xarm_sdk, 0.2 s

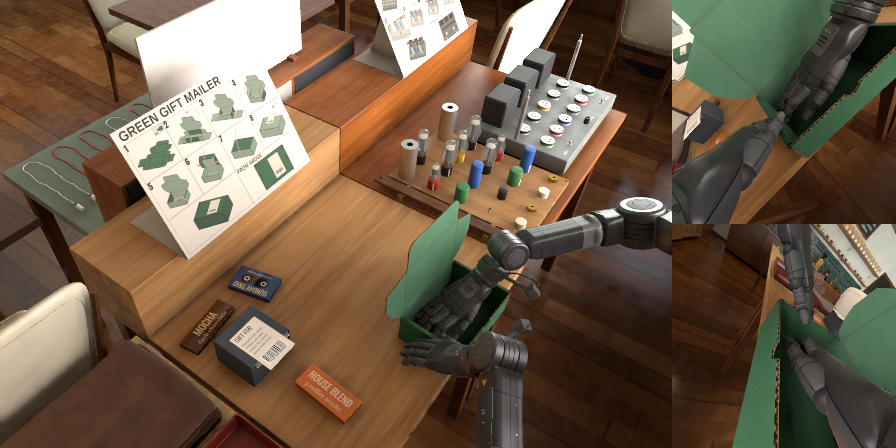R 548 5 768, 4 11 -99, 34 93 12, 28, tips 56 104 74, 27 144 92, 3 150 101, -17 145 98, -40 123 86. L 488 150 813, -10 2 -99, -98 18 10, 29, tips 57 -104 73, 29 -143 98, 4 -153 102, -18 -145 97, -40 -123 85. Base. Camera 307 774 1858, 43 -56 -70, -79 -61 0
right.set_servo_cartesian([548.3, 4.6, 767.9, 173.3, 0.2, 160.0])
right.set_gripper_position(251)
right.move_thumb(55.6, 103.9, 74.0)
right.move_index(26.8, 143.9, 92.3)
right.move_middle(3.5, 150.5, 100.8)
right.move_ring(-17.4, 144.6, 97.7)
right.move_little(-39.5, 122.8, 85.7)
left.set_servo_cartesian([487.7, 150.3, 812.9, 174.3, 0.0, -100.6])
left.set_gripper_position(257)
left.move_thumb(56.9, -104.1, 72.8)
left.move_index(28.9, -142.8, 98.0)
left.move_middle(4.1, -153.4, 102.0)
left.move_ring(-17.8, -145.0, 97.3)
left.move_little(-39.7, -122.5, 84.7)
base.move(0.0, 0.0, 0.0)

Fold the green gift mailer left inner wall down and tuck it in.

right.set_servo_cartesian([546.1, 10.0, 765.8, 173.7, 0.2, 161.2])
right.set_gripper_position(295)
right.move_thumb(55.6, 103.8, 74.1)
right.move_index(27.8, 145.9, 91.3)
right.move_middle(9.4, 158.1, 92.0)
right.move_little(-39.0, 122.0, 85.7)
left.set_servo_cartesian([485.7, 143.4, 790.8, 183.1, -0.4, -103.6])
left.set_gripper_position(261)
left.move_thumb(55.2, -104.1, 74.0)
left.move_index(43.9, -145.8, 89.0)
left.move_middle(4.6, -153.2, 102.3)
left.move_ring(-17.7, -145.4, 97.5)
base.move(0.1, 0.0, 0.0)
